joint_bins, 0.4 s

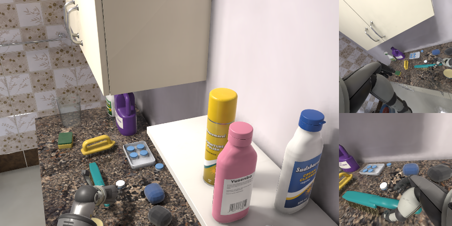R joints 29 29 -9 98 27 -63 80, 665 -256 968, 45 62 -64, 70 -69 -19, 53, tips 12 7 104, 18 72 105, 3 73 105, -11 73 103, -23 75 91. L joints 134 15 -64 93 91 -116 78, 432 -20 1438, 0 0 -100, -100 0 0, 81, tips 13 10 103, 18 -89 104, 3 -89 105, -11 -90 102, -24 -88 86. Torso joints 272. Camera -138 -871 1877, 79 35 -50, 41 -91 1

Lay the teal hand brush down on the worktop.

119 150 141 170 135 107 136 193 128 128 128 128 128 128 128 128 128 128 128 128 128 129 128 128 128 128 128 128 128 128 255 128 128 128 128 128 128 128 128 128 128 128 128 128 128 128 128
